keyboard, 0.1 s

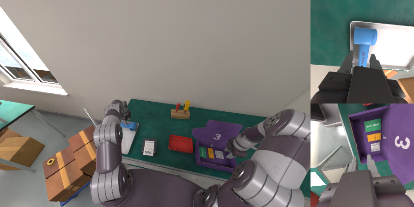R 456 675 244, 1 100 0, 21 -1 98, 30. L -264 807 586, 0 100 1, -29 1 -96, 50. Base. Head 12 44. Camera 905, 0 70 72, 100 0 0

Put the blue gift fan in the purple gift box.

-
